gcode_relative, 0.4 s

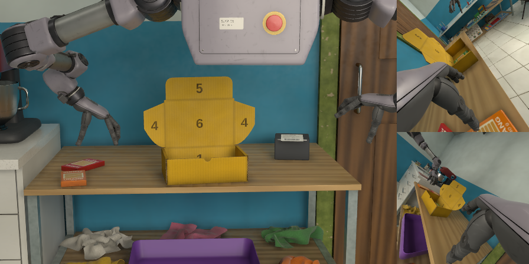R 372 -270 1007, 28 50 -82, 41 71 57, 96, tips 15 -10 123, 26 103 125, 5 104 125, -16 104 122, -39 99 105. L 379 484 947, 7 2 -100, -33 95 0, 96, tips 15 9 124, 26 -102 126, 5 -102 125, -16 -103 122, -39 -99 105. Base. Camera -1363 -77 1309, 97 14 -18, 14 -99 -1

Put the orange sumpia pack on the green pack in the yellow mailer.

T2 G91 G1 X-4.8 Y70.4 Z-5.2 A-0.1 B-0.2 C1.1 S96.0
